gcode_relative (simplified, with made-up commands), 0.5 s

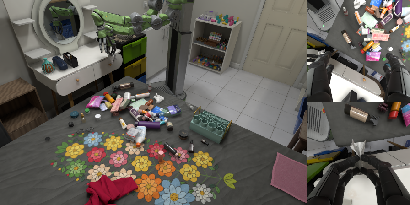R 600 -44 307, 0 0 -100, 93 38 0, 0, tips 18 -3 146, 18 11 146, -18 10 147, -18 -5 147. L 677 197 481, -15 9 -98, 50 86 0, 126, tips 18 74 147, 18 -74 147, -18 -74 147, -18 74 147. Base. Camera 938 1809 1163, -32 -72 -62, -93 38 3

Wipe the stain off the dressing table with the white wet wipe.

T1 G91 G1 X61.2 Y-85.3 Z37.1 A0.5 B0.0 C-9.1 S0.0
T2 G91 G1 X0.4 Y-0.1 Z0.0
